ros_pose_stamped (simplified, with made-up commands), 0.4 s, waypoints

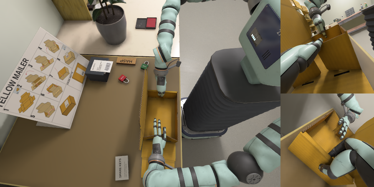R 447 73 52, 1 0 -100, 17 98 0, 0, tips 14 31 102, 14 47 104, 6 38 50. L 459 279 8, -33 -42 -85, -18 91 -38, 24, tips 42 -88 62, 22 -121 81, 4 -129 85. Base. Camera 520 371 680, 5 -44 -90, -100 4 -7
right_pose: {position: {x: 0.4466, y: 0.0726, z: 0.0520}, orientation: {x: 0.088, y: 0.996, z: -0.001, w: 0.003}}
right_gripper: {position: 0.0000}
right_thumb: {thumb_x: 0.0137, thumb_y: 0.0306, thumb_z: 0.1018}
right_index: {index_x: 0.0137, index_y: 0.0473, index_z: 0.1036}
right_middle: {middle_x: 0.0057, middle_y: 0.0382, middle_z: 0.0497}
left_pose: {position: {x: 0.4590, y: 0.2793, z: 0.0078}, orientation: {x: 0.055, y: -0.960, z: 0.207, w: 0.181}}
left_gripper: {position: 0.0241}
left_thumb: {thumb_x: 0.0420, thumb_y: -0.0880, thumb_z: 0.0620}
left_index: {index_x: 0.0225, index_y: -0.1206, index_z: 0.0811}
left_middle: {middle_x: 0.0039, middle_y: -0.1289, middle_z: 0.0851}
base: {forward: 0.0000, left: 0.0000, turn_left: 0.000}

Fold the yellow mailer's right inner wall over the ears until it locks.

right_pose: {position: {x: 0.4469, y: 0.0729, z: 0.0510}, orientation: {x: 0.087, y: 0.996, z: 0.026, w: 0.001}}
right_gripper: {position: 0.0030}
right_thumb: {thumb_x: 0.0137, thumb_y: 0.0280, thumb_z: 0.1019}
right_index: {index_x: 0.0136, index_y: 0.0496, index_z: 0.1039}
right_middle: {middle_x: 0.0057, middle_y: 0.0381, middle_z: 0.0520}
left_pose: {position: {x: 0.4599, y: 0.2801, z: 0.0052}, orientation: {x: 0.055, y: -0.960, z: 0.207, w: 0.182}}
left_gripper: {position: 0.0229}
left_thumb: {thumb_x: 0.0432, thumb_y: -0.0873, thumb_z: 0.0627}
left_index: {index_x: 0.0220, index_y: -0.1216, index_z: 0.0807}
left_middle: {middle_x: 0.0039, middle_y: -0.1281, middle_z: 0.0866}
base: {forward: 0.0005, left: -0.0006, turn_left: 0.000}
